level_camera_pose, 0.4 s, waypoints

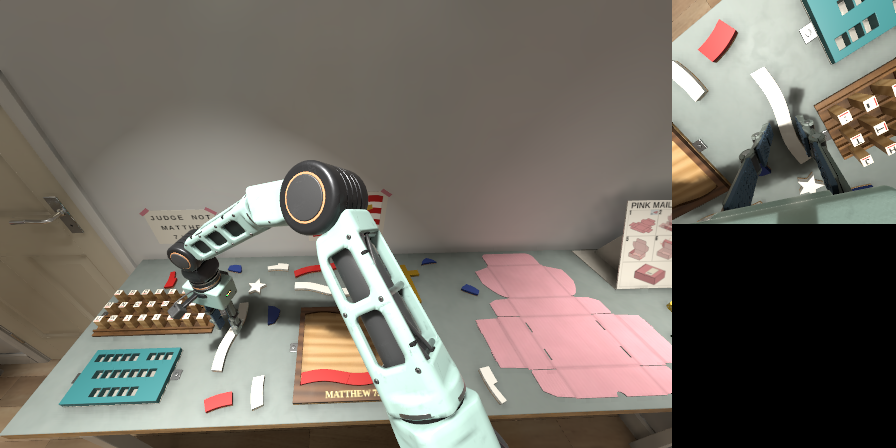R -300 634 380, 0 100 0, -97 0 26, 42. Base. Camera 1491, 0 60 80, 100 0 0
R425659345500600500403500526042 B500500500

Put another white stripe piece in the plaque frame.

R425665345500600500403500525042
